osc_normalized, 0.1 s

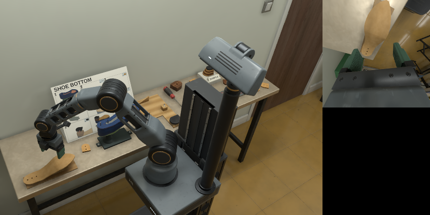R 411 -340 155, -1 0 -100, -50 87 0, 79. Base. Camera 639 658 1293, -48 -57 -67, -81 59 7

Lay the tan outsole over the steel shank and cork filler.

[0.155, -0.009, -0.070, -0.001, -0.001, -0.190, -0.68, 0.000, 0.000, 0.000]
